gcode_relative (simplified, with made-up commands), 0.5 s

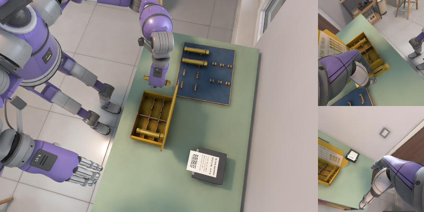R 436 -284 376, 0 0 -100, 100 0 0, 96, tips 15 -12 123, 21 106 124, 4 106 125, -13 107 122. L 465 119 97, -5 29 -95, -16 94 30, 6, tips 15 -33 124, 16 -63 125, 6 -45 62, -10 -42 56. Base. Camera 652 -227 912, -15 28 -95, 91 40 -3

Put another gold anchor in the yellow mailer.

T2 G91 G1 X24.7 Y-69.8 Z-14.6 A8.2 B1.4 C0.3 S0.0
